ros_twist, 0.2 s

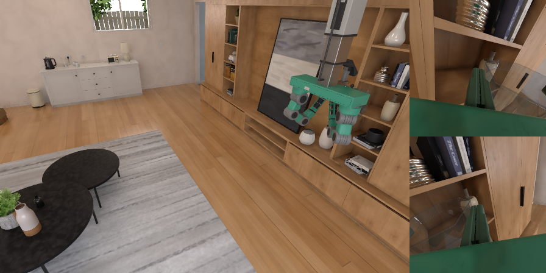R 435 -78 1343, 77 -64 3, -64 -77 1, 0. L 525 45 1337, 82 -57 2, -57 -82 1, 0. Base. Camera -1648 -1186 2021, 38 78 -50, 90 -43 0

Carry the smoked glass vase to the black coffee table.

right_twist: {linear: {x: -0.042, y: -0.001, z: 0.000}, angular: {x: -0.04, y: -0.02, z: -0.07}}
right_gripper: {position: 0.000}
left_twist: {linear: {x: -0.034, y: -0.006, z: 0.001}, angular: {x: 0.00, y: -0.01, z: -0.10}}
left_gripper: {position: 0.000}
cmd_vel: {linear: {x: 0.000, y: 0.000}, angular: {z: 0.00}}
